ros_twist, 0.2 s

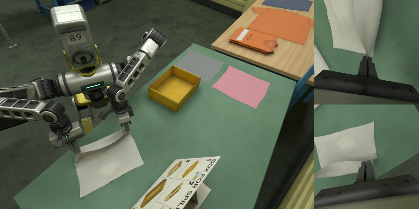R 427 -133 927, 24 5 -97, 14 -99 -1, 2. L 385 95 902, 17 5 -98, -98 6 -17, 2. Base. Camera 868 27 1622, -59 27 -76, 40 92 2

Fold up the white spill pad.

right_twist: {linear: {x: 0.132, y: 0.013, z: 0.014}, angular: {x: -0.02, y: 0.18, z: -0.04}}
right_gripper: {position: 0.002}
left_twist: {linear: {x: 0.120, y: 0.013, z: 0.005}, angular: {x: -0.07, y: 0.13, z: 0.03}}
left_gripper: {position: 0.004}
cmd_vel: {linear: {x: 0.000, y: 0.000}, angular: {z: 0.00}}
